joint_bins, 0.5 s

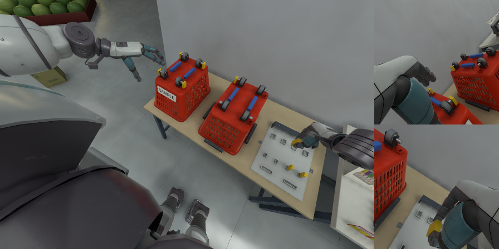R joints 95 76 -109 130 34 -61 82, 537 -328 266, 0 1 -100, 99 -15 0, 9, tips 21 37 153, 23 78 155, 9 55 79. L joints 84 105 -89 123 141 -25 -63, 481 430 417, 31 -29 -91, -68 60 -42, 119, tips 21 14 152, 30 -130 154, 6 -130 154. Torso joints 554. Base. Camera 106 30 810, 43 23 -87, 47 -88 0

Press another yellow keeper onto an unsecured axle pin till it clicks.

155 101 145 144 166 85 138 0 128 128 128 128 128 128 128 128 128 128 128 128 128 128 128 128 255 128 128 128 128 128 128 128 128 128 128 128 128 128
